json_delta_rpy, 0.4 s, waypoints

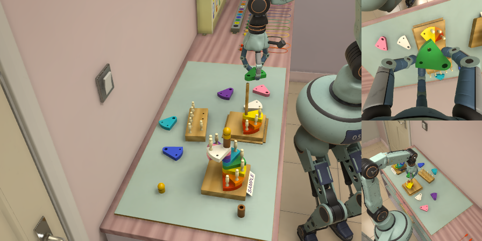R -149 -398 254, 2 -1 -100, 21 -98 2, 43, tips 0 -20 145, 46 26 146, -13 7 146. Base. Camera 905 -1017 978, -75 23 -62, 34 94 -7

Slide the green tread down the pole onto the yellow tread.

{"arm": {"position": {"x": 1.2, "y": -2.7, "z": -105.3}, "rotation": {"roll": -0.2, "pitch": -0.4, "yaw": 0.2}, "grip": 0.20, "thumb": {"thumb_x": 0.0, "thumb_y": 22.0, "thumb_z": -12.0}, "index": {"index_x": -35.0, "index_y": -21.0, "index_z": -11.0}, "middle": {"middle_x": 29.0, "middle_y": -14.0, "middle_z": -20.0}}, "base": {"forward": 0.2, "left": -0.1, "turn_left": 0.0}}
